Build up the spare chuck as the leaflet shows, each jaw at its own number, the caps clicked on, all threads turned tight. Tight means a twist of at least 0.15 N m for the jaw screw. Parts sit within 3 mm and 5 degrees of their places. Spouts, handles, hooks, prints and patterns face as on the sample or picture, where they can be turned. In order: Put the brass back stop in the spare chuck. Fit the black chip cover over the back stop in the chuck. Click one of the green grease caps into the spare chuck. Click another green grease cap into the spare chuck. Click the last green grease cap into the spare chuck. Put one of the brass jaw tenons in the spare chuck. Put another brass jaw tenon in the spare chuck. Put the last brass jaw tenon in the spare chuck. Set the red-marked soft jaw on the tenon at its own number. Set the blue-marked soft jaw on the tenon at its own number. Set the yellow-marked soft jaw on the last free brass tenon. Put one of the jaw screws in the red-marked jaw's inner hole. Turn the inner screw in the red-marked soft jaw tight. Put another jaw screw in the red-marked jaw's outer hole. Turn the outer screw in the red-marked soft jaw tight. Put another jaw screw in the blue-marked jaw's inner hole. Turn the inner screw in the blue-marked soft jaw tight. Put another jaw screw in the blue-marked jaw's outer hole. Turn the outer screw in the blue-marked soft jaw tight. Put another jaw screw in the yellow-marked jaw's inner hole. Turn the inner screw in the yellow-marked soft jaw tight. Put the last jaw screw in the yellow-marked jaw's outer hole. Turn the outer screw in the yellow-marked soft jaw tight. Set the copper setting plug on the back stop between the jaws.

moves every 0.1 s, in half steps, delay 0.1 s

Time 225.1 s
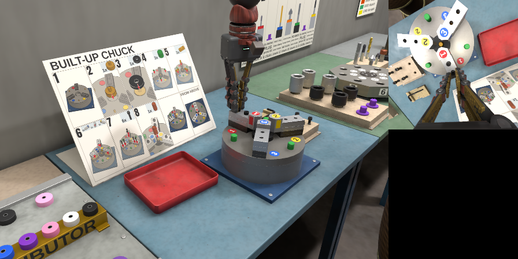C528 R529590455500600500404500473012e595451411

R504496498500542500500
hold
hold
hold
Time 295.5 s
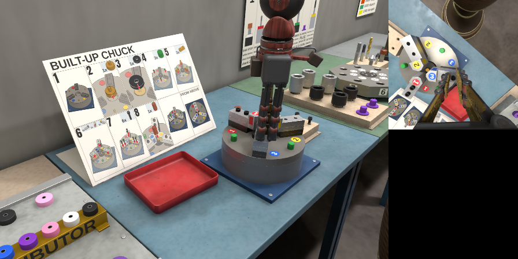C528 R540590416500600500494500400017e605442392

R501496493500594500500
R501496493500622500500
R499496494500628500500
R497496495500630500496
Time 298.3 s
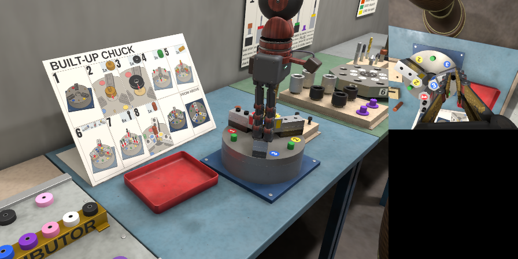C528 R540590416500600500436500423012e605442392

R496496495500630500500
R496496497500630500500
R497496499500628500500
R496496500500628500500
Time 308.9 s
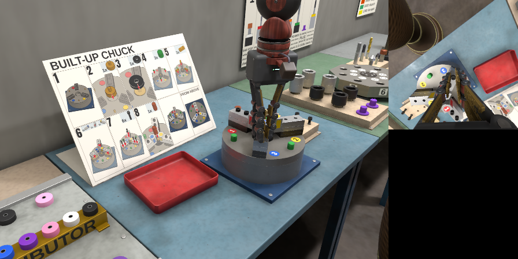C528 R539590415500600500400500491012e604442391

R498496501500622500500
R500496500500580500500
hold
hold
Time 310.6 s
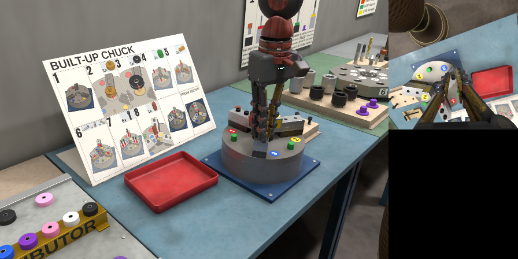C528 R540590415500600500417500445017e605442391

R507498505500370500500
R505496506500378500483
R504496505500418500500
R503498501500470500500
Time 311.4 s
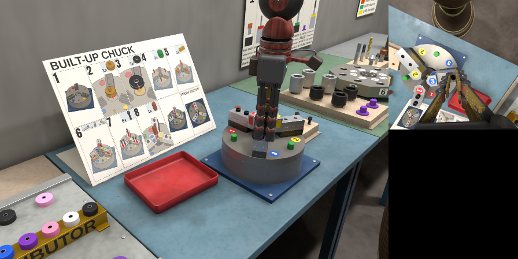C528 R540590416500600500456500410013e605442392

R497496495500626500500
R496496495500626500500
R495496498500624500500
R496496500500616500500
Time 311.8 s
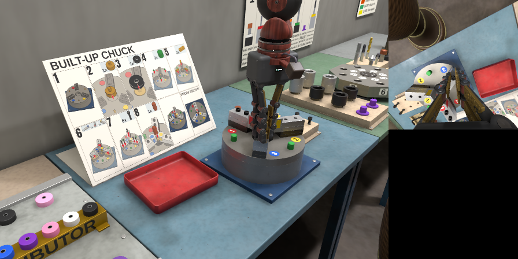C528 R539590415501600500403501476011e604442391

R500496500501578502500
R502496499501534502500
hold
hold
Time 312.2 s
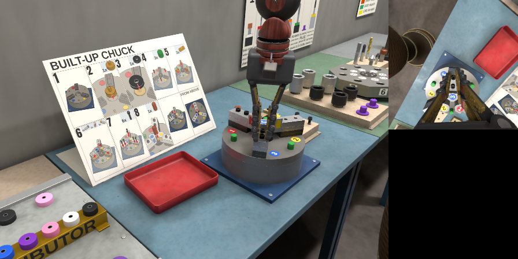C528 R538590415500600500402500520012e604442391

R504494498500504500510
R504494498500506500505
R502492499500506500500
R504492498500498500500
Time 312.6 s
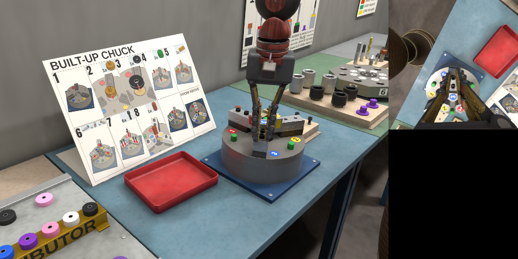C528 R538590415500600500402500522012e604442391

R504494500500472500500
R506498499500444500500
R506500499500430500500
R506498499500430500483
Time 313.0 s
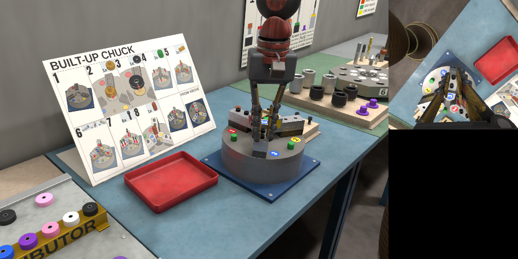C528 R539590415500600500400500497017e604442391

R506498499500452500500
hold
R502498499500512500500
R502498499500532500500
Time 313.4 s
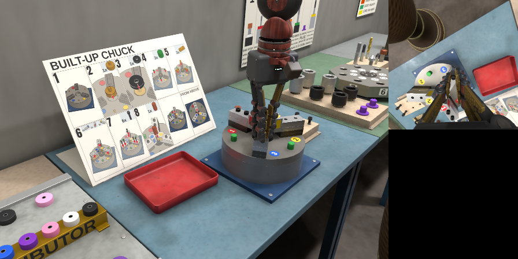C528 R539590415500600500404500471011e605442391

R502496499500528500500
hold
hold
hold
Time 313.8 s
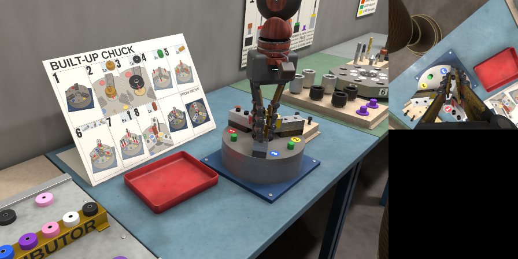C528 R539590415500600500401500484011e604442391

hold
R503496501500502500510
R503496501500502500508
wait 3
R504498498
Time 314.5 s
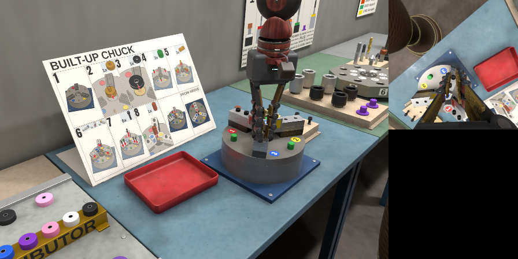C528 R539590415500600500401500485016e604442391

hold
R504494498
R502488499
R502478499
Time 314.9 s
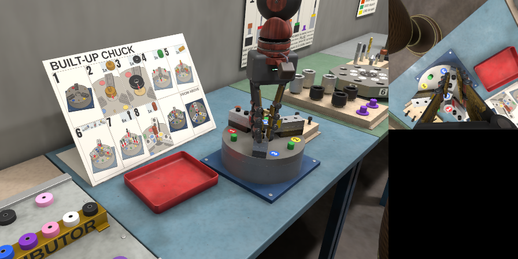C528 R539590415500600500401500485019e605442391

R505470502498498501505
R517460516498492501500
R531456536500482500500
R548462559500470500500
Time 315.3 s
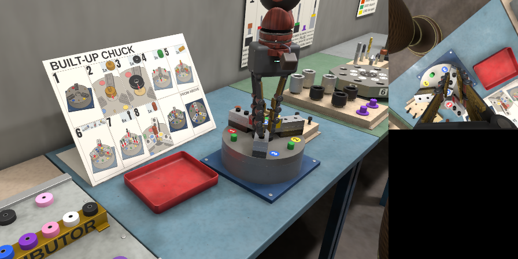C528 R540585416500600499401500483019e608440391

R562476572500460500500
R570490582500450500500
R572496585502444499500
R572504585502440499500
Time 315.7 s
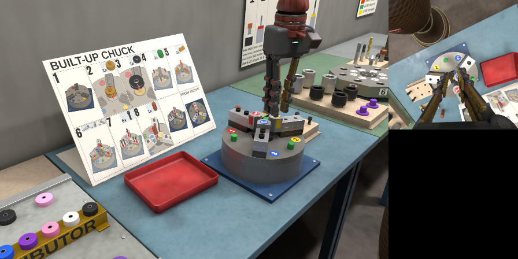C528 R551580430499600499409499458024e616437394

R571508583502436499500
R570514582502436499500
R569516582502436499500
R569520582503436501500
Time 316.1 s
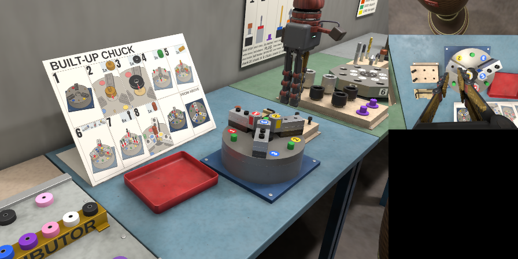C528 R565582447500600499435499424024e620437400

R569524582504434500500
R570530580504436498500
R567536579504438498500
R564542578502442499500
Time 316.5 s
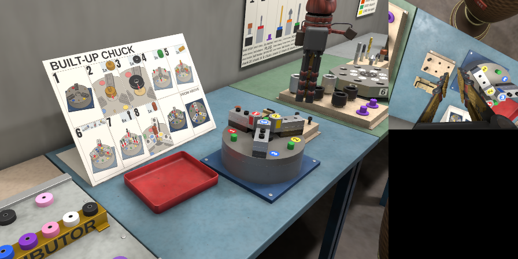C528 R578587464499600499474499403024e622440409

R562550574502446499500
R553554563502454499500
R542556546502464499500
R526550527502476499500
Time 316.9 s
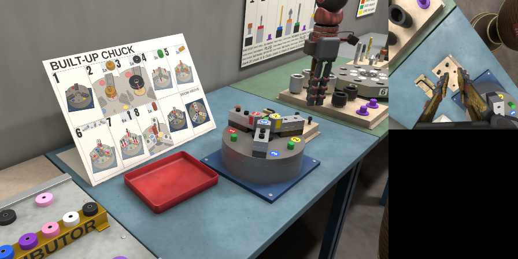C528 R590597479500600499511499401024e623446422

R513538514504486500500
R506524504
R502510499502498499500
R502502499
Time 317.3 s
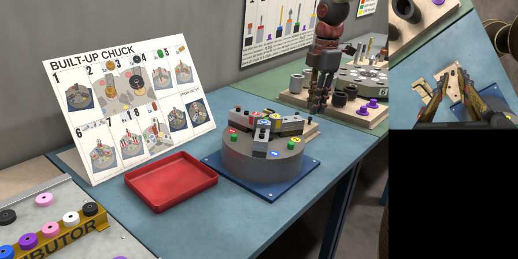C528 R593605483500600500523500403024e622451428

hold
hold
hold
hold
R502502499
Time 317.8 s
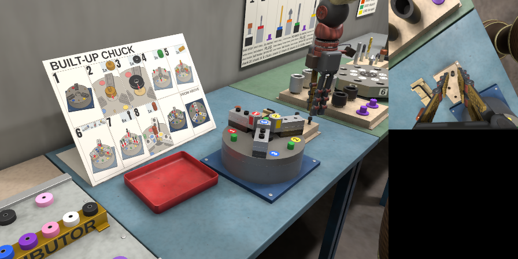C528 R593606483500600500523500403024e621451428

R503508501
R504518503
R502526504501500502500
R503524501
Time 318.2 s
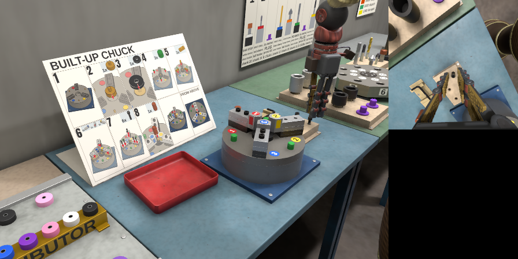C528 R593609483500600500523500403024e621453430

R502514499
R502502499
hold
R503498496500500500476
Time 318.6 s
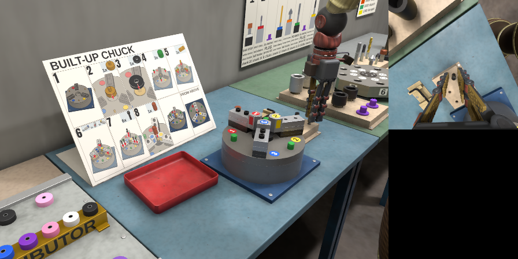C528 R593612483500600500523500403024e620455432

R502498499
hold
hold
hold
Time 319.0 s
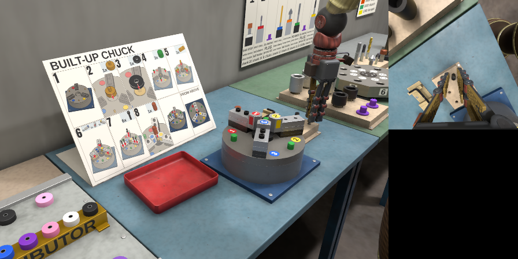C528 R593612483500600500523500403018e620455432

hold
hold
hold
hold
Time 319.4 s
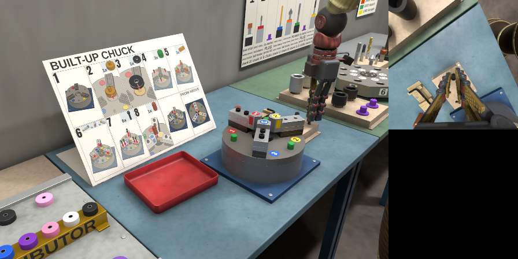C528 R593612483500600500523500403012e620455432

hold
R502494499
R502488499
R502476499
R501464497500498500500
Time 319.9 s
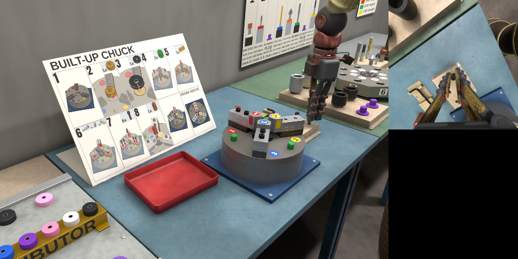C528 R593611483500600500523500403012e620455432

R497444493500496500500
R490428485500490500500
R476416469500480500500
R462416449500468500500
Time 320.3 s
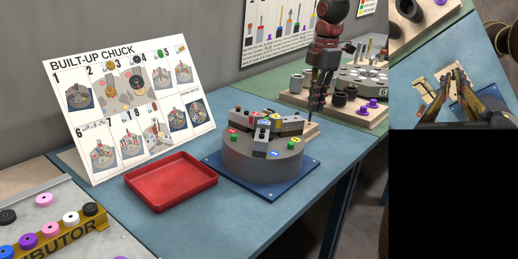C528 R592601482500600500527500404012e622449425

R447420432500456500500
R438426423498450501500
R433434417497446499500
R431442416497446499500
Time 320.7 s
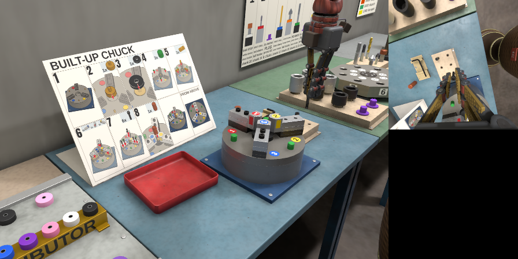C528 R582586470500600501552501414012e624440410

R430452414498448501500
R432462415496452502500
R439478420496460502500
R447494432498468501500
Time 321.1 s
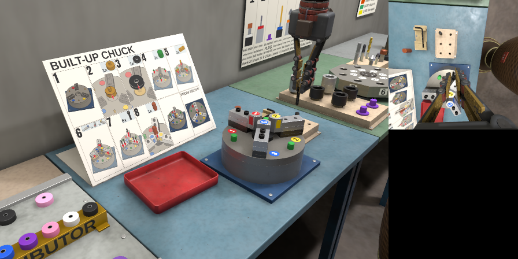C528 R568576453501600501578500438012e624436399

R464512453498478501500
R479522475498488501500
R493520490
R501510497499498503500
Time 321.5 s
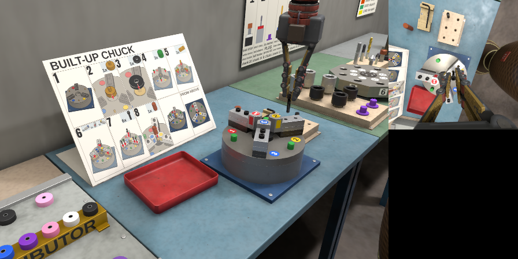C528 R560577442501600501588500452012e621436396

R504502498
hold
hold
hold
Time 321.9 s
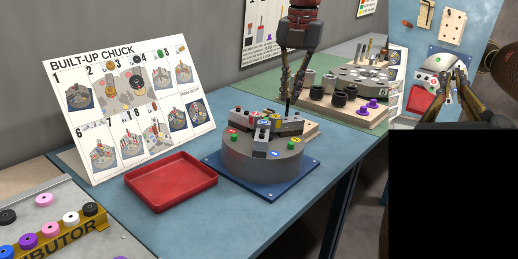C528 R560579442500600500588500453012e620437397

hold
hold
R504502500501500502500
R504506500
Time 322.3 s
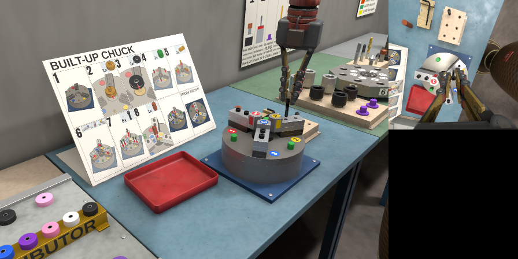C528 R559579442500600500588500453012e620437397

R504510500
R502508499
R502508499
R502508499
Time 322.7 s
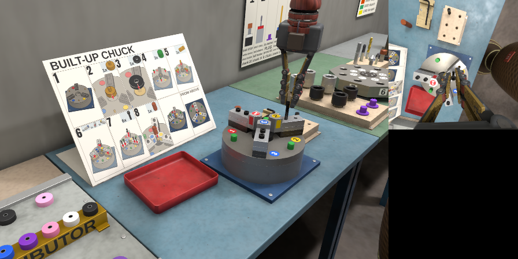C528 R560581442499600500588501453012e619437398

R503508501
R503508501
R502508499
R504508498
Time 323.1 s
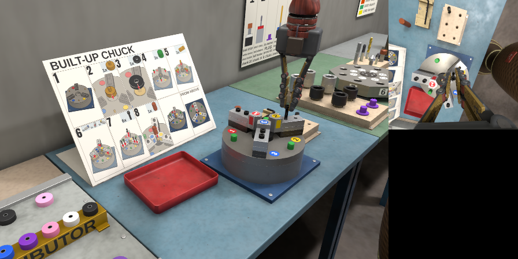C528 R560584442499600500588501453012e618438399

R504508498
R504510498
R504510498
R502510499
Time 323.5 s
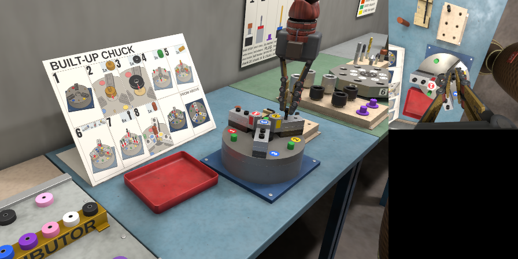C528 R560586442499600501588501453012e617439400

R502508499
R502508499
R504508500
R504508500
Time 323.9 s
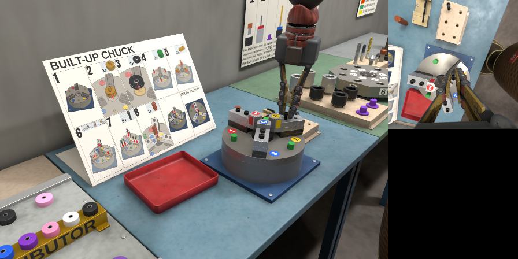C528 R559589442499600500588501453012e615440401

R504508498
R502506499
hold
R502496499
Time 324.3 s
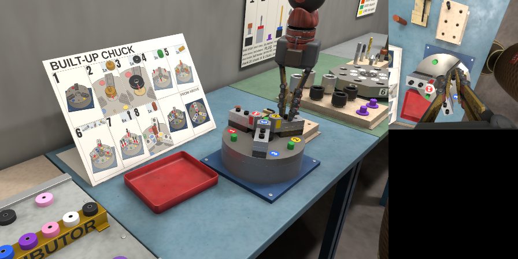C528 R560590442499600500588501453012e614441401

hold
hold
hold
hold
hold
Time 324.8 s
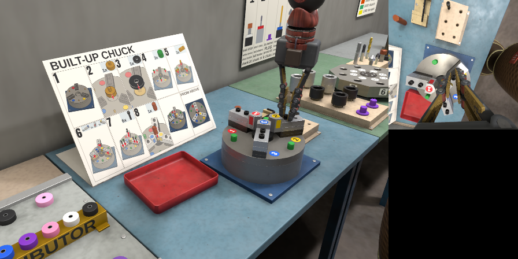C528 R560590442499600501588501453012e615441401

R504498498500520500505
R505500497500544500500
R505500496500570500500
R506500495500586500500
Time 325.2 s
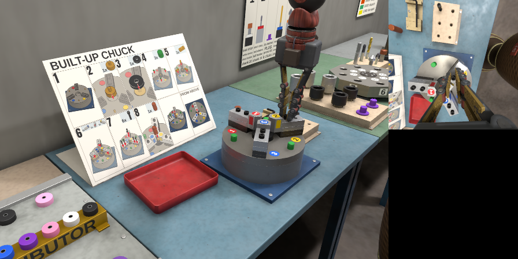C528 R560590442499600501577501437012e615441401

R506500495500596500500
R504500494500592500510
R505498496498564501505
R504494498497530499500
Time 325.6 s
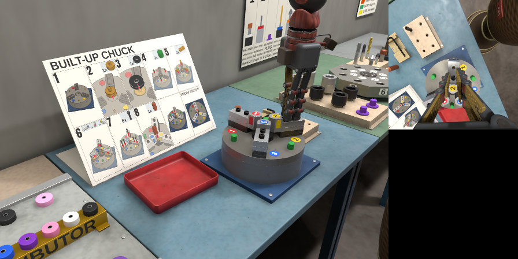C528 R560590441500600501526501403019e615441400

R504492500497510499500
R502494499500494500500
R501498502500450500500
R499500503500404500500
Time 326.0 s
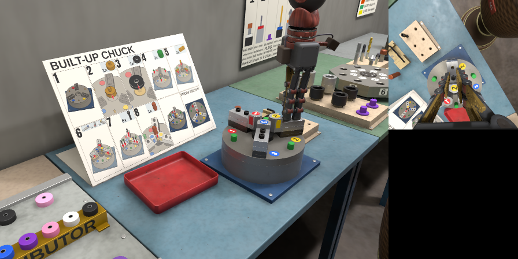C528 R560590441500600500523500403017e615440401

R498500505500376500500
R500498504500378500492
R501498502500418500500
R502498499500470500500
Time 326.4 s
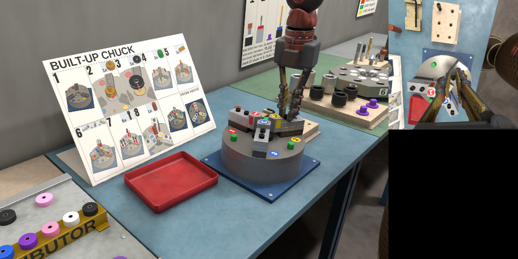C528 R560590442500600500586500448013e614441401

R505496497501540502500
R506496495501594502496
R508496494500624500500
R505496493498620501510
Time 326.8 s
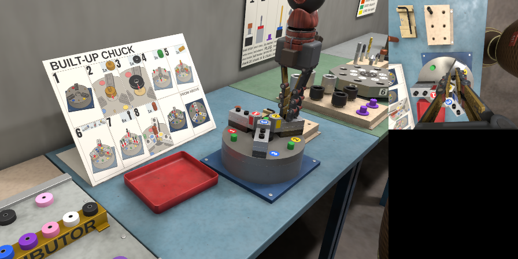C528 R560590442500600501562501422012e614441401

R505494496498582501505
R504494498500530500500
R503496501500460500500
R499498503500406500500
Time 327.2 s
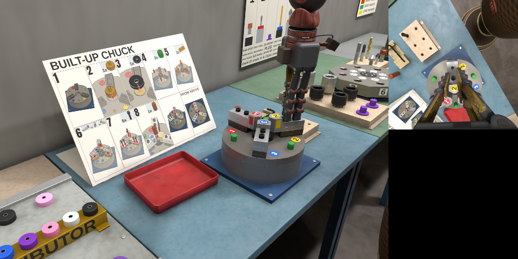C528 R561590441500600500523500403018e615440401

R498500505500378500500
R498498505500378500492
R499498503500416500500
R502496499500470500500
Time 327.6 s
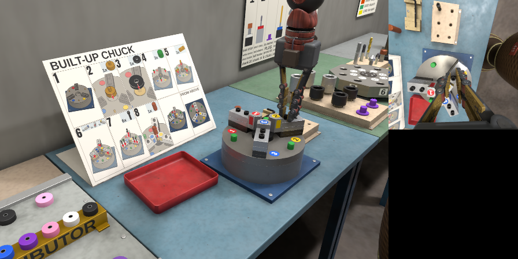C528 R560590442500600500585500448013e614441401

R505496497500540500500
R506496495500594500500
R508496494500624500496
R505494493500622500510
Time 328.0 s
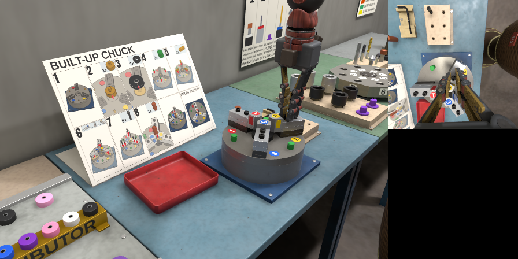C528 R560590442500600500563500422012e614441401

R505494496500582500505
R503494496500530500500
R503494501500460500500
R502496504500406500500
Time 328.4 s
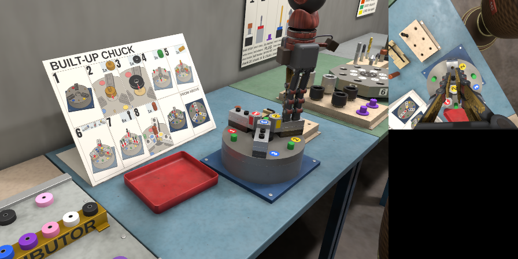C528 R560590441500600500523500403013e614441401

R498496505500376500500
R497498504500378500492
R499498503500418500500
R503498501500470500500
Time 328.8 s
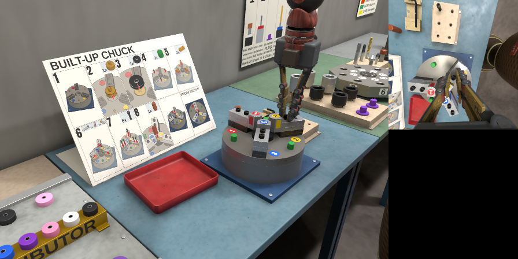C528 R560590442500600500585500448013e614441401

R505498497500540500500
R507498497500594500500
R508496494500622500496
R505496493500620500510
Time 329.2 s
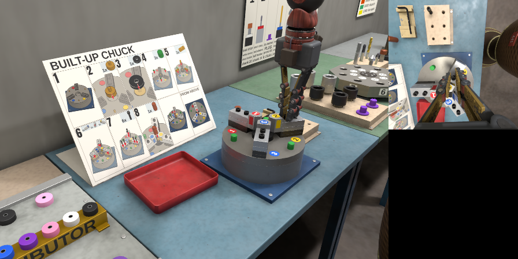C528 R560590442500600500562500422012e614441401

R505496496500582500505
R504496498500530500500
R503496501500460500500
R500498504500406500500
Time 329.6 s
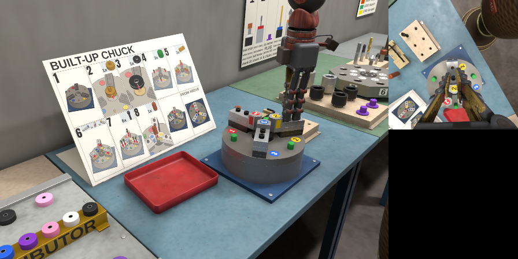C528 R561590441501600500523500403019e614441401

R498498505500378500500
R498498505500380500492
R499498503499418503500
R502498499499470503500
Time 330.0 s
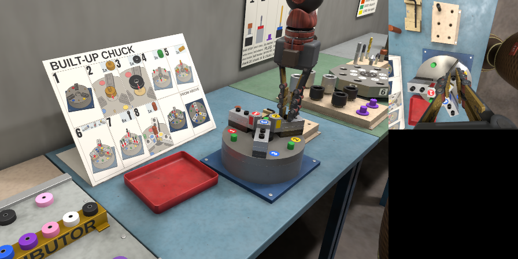C528 R560590442501600500585500448013e614441401

R505496497500538500500
R506496495502594499496
R508496494500622500500
R505496493500620500510
